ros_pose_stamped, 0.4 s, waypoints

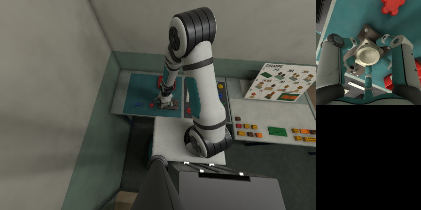R 375 164 823, 0 0 -100, 95 -31 0, 68, tips 0 -43 146, 40 -13 146, 24 33 146, -25 34 147, -40 -13 146. Base. Camera -1 192 1689, 37 2 -93, 7 -100 0
pose: {position: {x: 0.3748, y: 0.1636, z: 0.8229}, orientation: {x: 0.808, y: 0.589, z: -0.001, w: 0.001}}
gripper: {position: 0.0679}
thumb: {thumb_x: 0.0000, thumb_y: -0.0428, thumb_z: 0.1461}
index: {index_x: 0.0396, index_y: -0.0130, index_z: 0.1464}
middle: {middle_x: 0.0242, middle_y: 0.0335, middle_z: 0.1460}
ring: {ring_x: -0.0245, ring_y: 0.0338, ring_z: 0.1466}
little: {little_x: -0.0404, little_y: -0.0133, little_z: 0.1465}
base: {forward: 0.0000, left: 0.0000, turn_left: 0.000}

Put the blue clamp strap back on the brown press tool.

pose: {position: {x: 0.3741, y: 0.1721, z: 0.8459}, orientation: {x: 0.820, y: 0.573, z: -0.002, w: 0.001}}
gripper: {position: 0.0741}
thumb: {thumb_x: 0.0000, thumb_y: -0.0454, thumb_z: 0.1461}
index: {index_x: 0.0425, index_y: -0.0144, index_z: 0.1464}
middle: {middle_x: 0.0267, middle_y: 0.0363, middle_z: 0.1459}
ring: {ring_x: -0.0271, ring_y: 0.0371, ring_z: 0.1466}
little: {little_x: -0.0426, little_y: -0.0137, little_z: 0.1465}
